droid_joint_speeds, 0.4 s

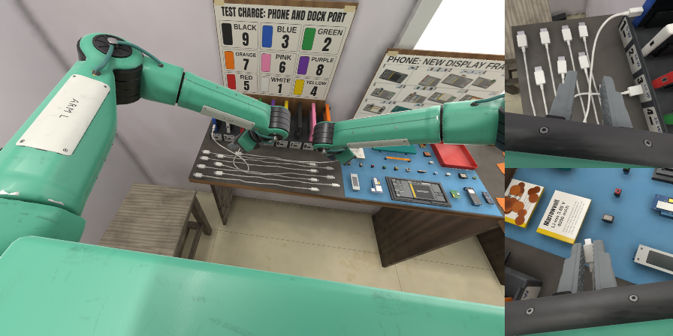R joints 93 27 -126 94 -123 87 -40, 649 -274 58, 33 -62 -71, -88 -47 -1, 11. L joints 94 13 -118 94 -110 102 -29, 603 139 116, 25 65 -71, 93 -36 0, 27. Torso joints 652. Base. Camera 129 10 633, 58 8 -81, 14 -99 0

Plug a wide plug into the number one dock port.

[0.17, 0.49, 0.07, 0.34, -0.13, 0.07, -0.22, 1.00, -0.15, -0.50, 0.08, -0.50, 0.09, 0.07, -0.01, 0.76, -0.005, 0.000, 0.000, 0.000]
